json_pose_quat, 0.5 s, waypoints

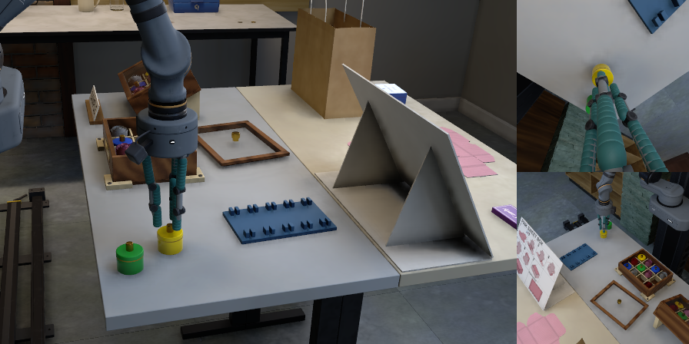R 398 -197 866, 1 -1 -100, 100 -4 1, 27. Base. Camera 231 -1197 1435, 28 86 -42, 96 -29 5
{"arm": {"position": [0.398, -0.197, 0.866], "rotation": [0.004, 0.719, 0.694, 0.000], "gripper": 0.027}, "base": [0.000, 0.000, 0.000]}

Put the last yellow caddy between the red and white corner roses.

{"arm": {"position": [0.398, -0.197, 0.854], "rotation": [0.005, 0.715, 0.699, 0.002]}, "base": [0.000, 0.001, 0.000]}
